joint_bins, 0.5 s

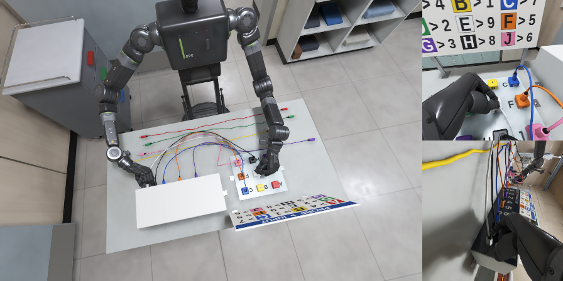R joints 28 53 -34 70 -57 40 35, 571 -382 47, 84 0 -54, 0 100 0, 13, tips 15 27 124, 15 67 125, 6 44 74, -10 40 66, -21 39 60. L joints 32 16 -12 76 37 -58 26, 616 180 59, 11 -54 -83, -98 -18 -2, 0, tips 15 -38 126, 17 -48 125, 6 -44 71, -10 -41 63, -21 -40 57. Torso joints 351. Base. Camera 770 -48 1003, -36 3 -93, 19 98 -5

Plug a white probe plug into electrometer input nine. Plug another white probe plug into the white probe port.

127 128 129 128 129 128 127 37 128 128 128 128 128 128 128 128 128 128 128 128 128 128 128 135 135 118 146 121 115 121 30 128 140 128 126 116 128 128 128 129 128 128 129 128 128 129 128 128 128 128
